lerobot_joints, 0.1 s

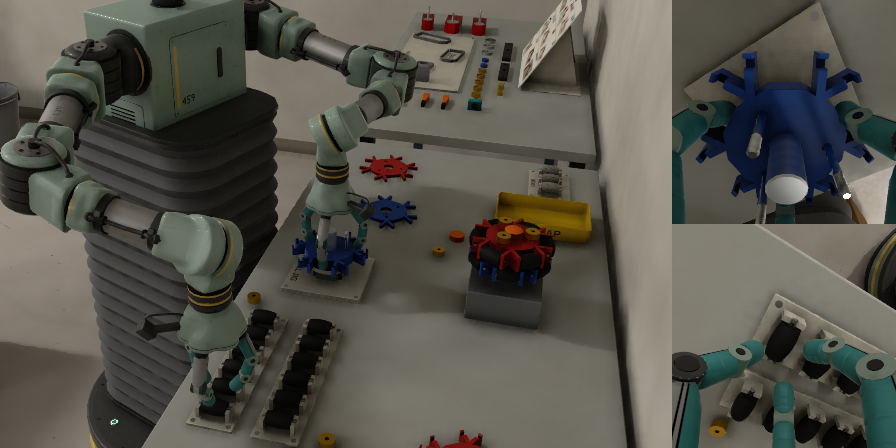R joints 85 57 -95 75 -120 97 59, 538 -455 882, 0 0 -100, -33 95 0, 37, tips 0 -27 146, 23 13 147, -23 13 147. L joints 82 7 -92 94 -131 105 -16, 453 -46 883, 0 -1 -100, 36 -93 1, 86, tips 0 52 146, 44 -24 146, -44 -24 146. Torso joints 363. Base. Camera 1157 -1076 1651, -48 72 -50, 82 57 2
{"right_j1.pos": 85.2, "right_j2.pos": 57.3, "right_j3.pos": -94.5, "right_j4.pos": 74.8, "right_j5.pos": -119.9, "right_j6.pos": 96.9, "right_j7.pos": 59.2, "right_grip.pos": 26, "right_thumb_x.pos": 0.0, "right_thumb_y.pos": -26.6, "right_thumb_z.pos": 146.4, "right_index_x.pos": 23.0, "right_index_y.pos": 13.0, "right_index_z.pos": 146.9, "right_middle_x.pos": -22.9, "right_middle_y.pos": 13.0, "right_middle_z.pos": 146.9, "left_j1.pos": 82.4, "left_j2.pos": 7.4, "left_j3.pos": -91.8, "left_j4.pos": 93.7, "left_j5.pos": -131.1, "left_j6.pos": 105.5, "left_j7.pos": -15.8, "left_grip.pos": 60, "left_thumb_x.pos": 0.0, "left_thumb_y.pos": 52.1, "left_thumb_z.pos": 146.5, "left_index_x.pos": 44.4, "left_index_y.pos": -24.1, "left_index_z.pos": 146.2, "left_middle_x.pos": -43.7, "left_middle_y.pos": -23.5, "left_middle_z.pos": 146.2, "t1.pos": 362.8, "forward.pos": 0.0, "left.pos": 0.0, "turn_left.pos": 0.0}

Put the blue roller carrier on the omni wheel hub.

{"right_j1.pos": 85.2, "right_j2.pos": 57.3, "right_j3.pos": -94.5, "right_j4.pos": 74.8, "right_j5.pos": -119.9, "right_j6.pos": 96.9, "right_j7.pos": 59.2, "right_grip.pos": 26, "right_thumb_x.pos": 0.0, "right_thumb_y.pos": -27.1, "right_thumb_z.pos": 146.6, "right_index_x.pos": 23.2, "right_index_y.pos": 13.2, "right_index_z.pos": 147.0, "right_middle_x.pos": -23.2, "right_middle_y.pos": 13.2, "right_middle_z.pos": 147.0, "left_j1.pos": 81.9, "left_j2.pos": 7.4, "left_j3.pos": -92.1, "left_j4.pos": 93.7, "left_j5.pos": -131.4, "left_j6.pos": 105.1, "left_j7.pos": -15.7, "left_grip.pos": 50, "left_thumb_x.pos": 0.0, "left_thumb_y.pos": 30.1, "left_thumb_z.pos": 143.4, "left_index_x.pos": 10.4, "left_index_y.pos": -7.1, "left_index_z.pos": 137.2, "left_middle_x.pos": -10.7, "left_middle_y.pos": -6.5, "left_middle_z.pos": 136.2, "t1.pos": 362.8, "forward.pos": 0.0, "left.pos": 0.0, "turn_left.pos": 0.0}
